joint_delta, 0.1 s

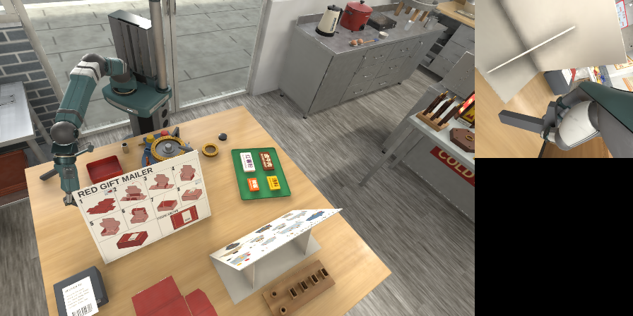R joints -27 47 53 36 -34, 741 344 134, 32 -22 -92, 59 81 1, 6, tips 16 35 124, 25 56 126, 7 56 125. Torso joints 475. Base. Camera 980 984 1007, -63 -17 -76, -41 90 13

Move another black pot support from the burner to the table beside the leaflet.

R522574388550528494t503524490i496486494m499489494 B500500500
